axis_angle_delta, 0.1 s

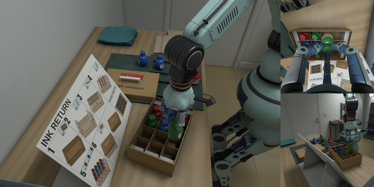R 385 366 182, -3 1 -100, 69 72 -2, 21, tips 0 -18 146, 17 10 146, -16 9 146. Base. Camera 418 824 732, 13 -71 -69, -98 -17 -1

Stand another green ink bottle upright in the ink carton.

position: -0.2 0.0 -1.1; rotation: -0.53 0.85 0.01 0.7; gripper: 0.6; thumb: 0.0 0.6 -0.3; index: -0.9 -0.5 -0.4; middle: 0.9 -0.5 -0.4
base: 0.0 0.0 0.0
